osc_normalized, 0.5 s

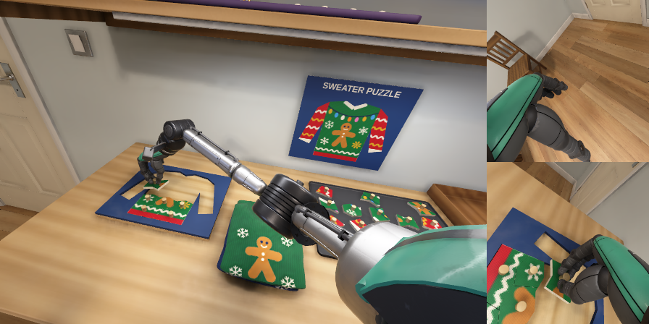R 702 -124 65, 0 0 -100, 81 59 0, 6, tips 15 35 124, 23 54 125, 6 56 125, -10 40 62, -21 40 56. L 300 520 166, 1 -1 -100, -91 -41 0, 96, tips 15 12 123, 21 -106 124, 4 -106 125, -13 -107 122, -28 -104 102. Base. Head -34 27. Camera 141 -51 495, 66 -50 -56, -55 -83 8

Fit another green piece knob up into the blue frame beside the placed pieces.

[-0.002, 0.000, -0.005, -0.004, 0.002, 0.006, 0.97, 0.000, 0.000, 0.000, 0.000, 0.000, 0.000, 0.000, 0.000, 0.000, 0.000, 0.000, 0.000, 0.000, 0.000, 0.000, 0.000, 0.000, 0.000, 0.000, 0.000, 0.000, -1.00, 0.000, 0.000, 0.000, 0.000, 0.000, 0.000, 0.000, 0.000, 0.000, 0.000, 0.000, 0.000, 0.000, 0.000, 0.000, 0.000, 0.000, 0.000, 0.000, 0.000]
